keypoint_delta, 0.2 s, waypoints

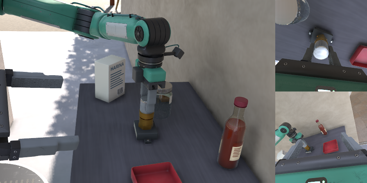R -102 216 370, 88 19 43, 35 33 -87, 110. L 46 397 731, 0 100 0, 34 0 -94, 38. Base. Camera 495, 2 44 90, 100 -4 0

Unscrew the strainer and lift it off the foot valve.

R500500500 L500500499515501522485501479 B500500500
